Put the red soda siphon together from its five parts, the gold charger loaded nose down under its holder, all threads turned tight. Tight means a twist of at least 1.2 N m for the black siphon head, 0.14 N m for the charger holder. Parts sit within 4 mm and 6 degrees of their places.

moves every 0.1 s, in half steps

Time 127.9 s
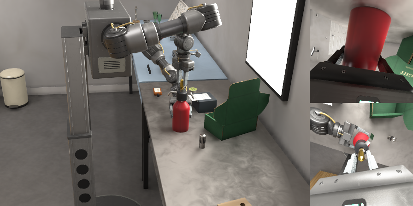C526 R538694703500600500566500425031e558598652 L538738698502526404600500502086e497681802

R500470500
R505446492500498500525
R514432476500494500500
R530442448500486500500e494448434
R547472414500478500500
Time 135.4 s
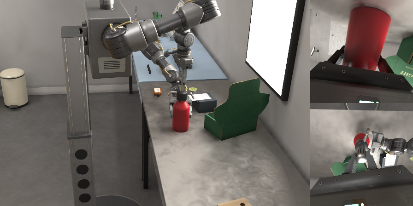C526 R538690703500600500463500593028e555590652 L538738698502526403600500502086e497681802

hold
hold
R500500500
R500502500
R500506500500516500500
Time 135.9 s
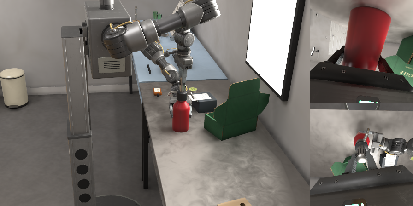C526 R538690703500600500463500593028e555590653 L538738698502526403600500502086e497681802

R500506500500548500500
R502506499502580499500
R502504499502600499500
R500504500500606500500
R500502500500608500500
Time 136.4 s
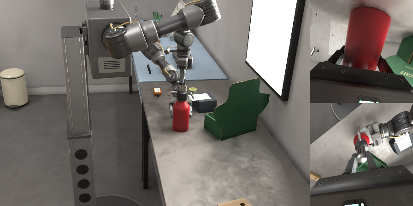C526 R538690703500600500526500596028e556593652 L538738698502526403600500502086e497681802

R500502500500608500500
R500502500500610500500
R500504500500610500500
R500502500500608500500
R500502500500606500500
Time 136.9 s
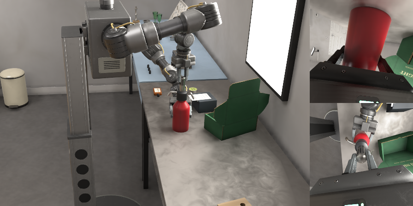C526 R538690703500600500593500537028e557597651 L538738698502526403600500502086e497681802

R500502500500608500500
R500502500500610500500
R500502500500610500500
R500502500500608500500
R500502500500608500500
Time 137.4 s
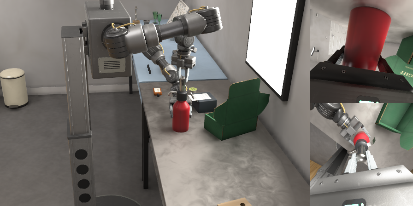C526 R538690703500600500585500447028e559601650 L538738698502526403600500502086e497681802

R500502500500606500500
R500502500500606500500
R500502500500608500500
R500502500500608500500
R500502500500608500500
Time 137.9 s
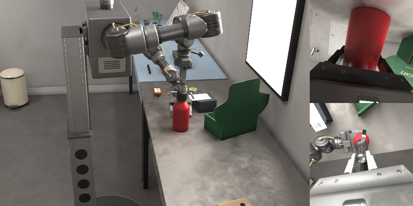C526 R538690703500600500510500400028e560605649 L538738698502526403600500502086e497681802

R500504500500608500500
R500502500500608500500
R500502500500608500500
R500502500500608500500
R500502500500608500500
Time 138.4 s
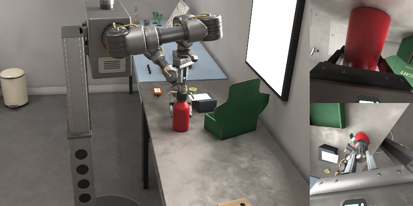C526 R538690703500600500426500433028e560608649 L538738698502526404600500502086e497681802

R500502500500606500500
R502502499500608500500
R502502499500610500500
R502502499500608500500
R502502499500608500500
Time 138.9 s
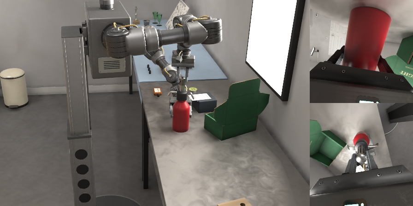C526 R538691703500600500402500518028e560611649 L538738698502526404600500502086e497681802

R502502499500600500500
R500502500500590500500
R502502499500558500500
R502502499
hold
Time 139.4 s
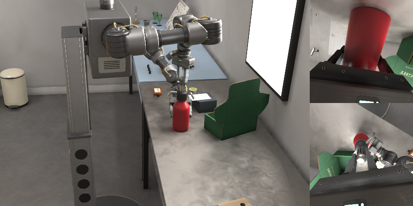C526 R538691703500600500430500571028e561612649 L538738698502526404600500502086e497681802

R502502499500500500500
hold
R502504499500500500510e500496500
R502504499500500500509e500496500
Re500496500
R500500500
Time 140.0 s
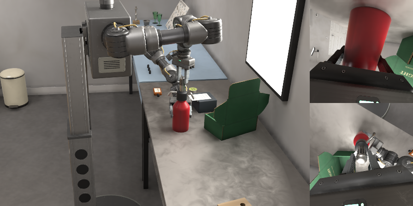C526 R538691703500600500430500571037e560611649 L538738698502526404600500502086e497681802

R500498500500484500500e499480498
R498498501500450500500e491446508
R501500502500414500500e484418512
R503500501500388500500e486432508
R502500499501378502500
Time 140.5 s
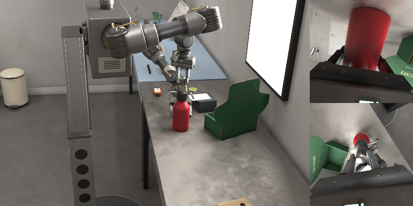C526 R538691703500600500404500529037e558599651 L538738698502526403600500502086e497681802

R502498499501374502500
R502500499500372500500e494482506
R500500500500372500500
R500500500500370500500
R500500500500370500500e495484503
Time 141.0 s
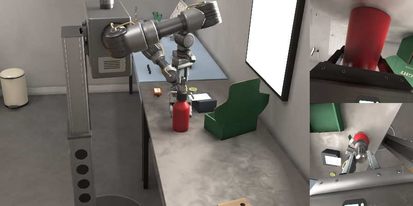C526 R538691703500600500431500428037e557595651 L538738698502526403600500502086e497681802

R502500499500372500500
R502500499500372500500
R500500500500372500500
R501500502500372500500
R500500500500370500500
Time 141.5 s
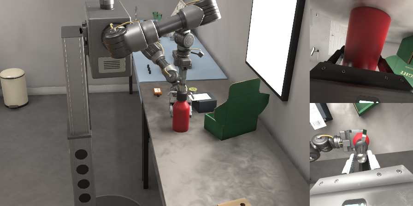C526 R538691703500600500534500406037e556592653 L538738698502526404600500502086e497681802

R502500499500374500500
R502500499501372502500
R502500499501370502500
R500500500501372502500e493484504
R500500500500372500500
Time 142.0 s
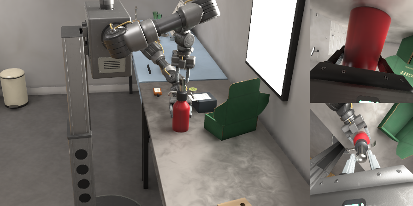C526 R538691703500600500599500487037e555589653 L538738698502526404600500502086e497681802

R500500500502372499500
R502502499500372500500e492484507
R502500499500372500500
R502500499500370500500
R500500500501372502500
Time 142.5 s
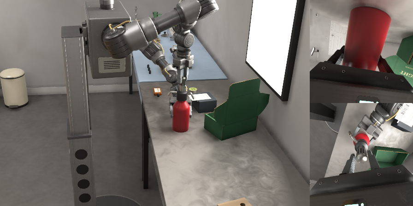C526 R538691703500600500556500583037e552585655 L538738698502526404600500502086e497681802

R500500500500372500500e491482508
R502500499500378500500
R502500499500390500500
R500500500500416500476
R500500500500454500500
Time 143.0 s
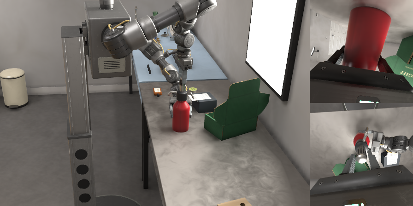C526 R538691703500600500465500594037e551582656 L538738698502526404600500502086e497681802

hold
hold
hold
hold
R502500499500518500500
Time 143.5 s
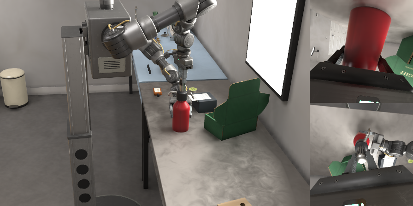C526 R538691703500600500458500591028e551582657 L538738698502526404600500502086e497681802

R502500499500552500500e502502499
R502500499500586500500
R502500499500610500500
R502500499500624500500
R502500499500628500500e508514493
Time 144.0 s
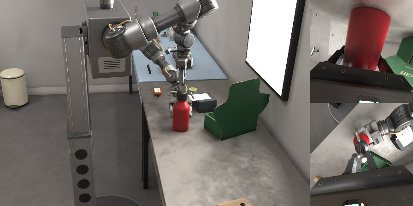C526 R538691703500600500539500592028e552584655 L538738698502526404600500502086e497681802

R502500499500626500500
R500500500500630500500
R502500499500630500500e506514494
R502500499500630500500
R501500497500628500500
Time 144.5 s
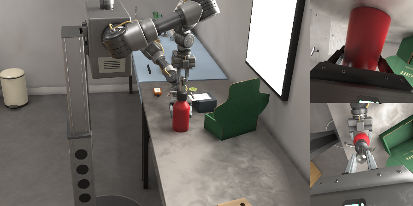C526 R538691703500600500600500507028e554588654 L538738698502526404600500502086e497681802

R499500498500630500500
R500500500500630500500e505514497
R500500500500630500500
R500500500500626500500
R499500498500628500500e505514497
